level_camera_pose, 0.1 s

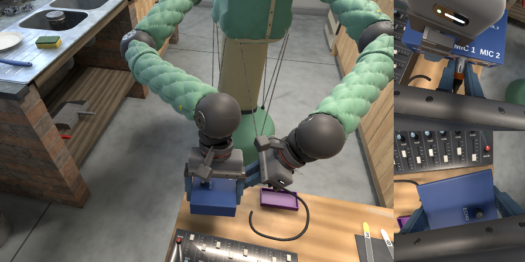R 34 543 334, -2 97 -25, -100 1 9, 100. L 106 539 376, -62 78 6, 9 0 100, 18. Camera 665, 0 70 71, 100 1 0
R509636333498597475400501509100 L527635344438578506509500600018

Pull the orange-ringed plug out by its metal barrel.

R508636333497597475400499508090 L529635344438578506509500600000
